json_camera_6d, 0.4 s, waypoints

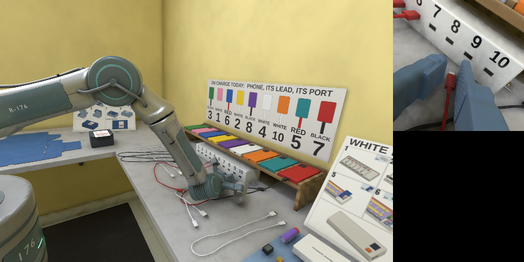R 139 194 801, 46 10 88, 88 4 -47, 16. Base. Camera 426, 4 -96 -28
{"arm": {"position": [0.139, 0.194, 0.801], "rotation": [0.083, -0.994, 0.065, 0.881, 0.043, -0.470], "gripper": 0.016}, "base": [0.000, 0.000, 0.000]}

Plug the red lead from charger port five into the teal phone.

{"arm": {"position": [0.138, 0.198, 0.803], "rotation": [0.077, -0.995, 0.066, 0.882, 0.037, -0.470], "gripper": 0.013}, "base": [0.000, 0.000, 0.000]}
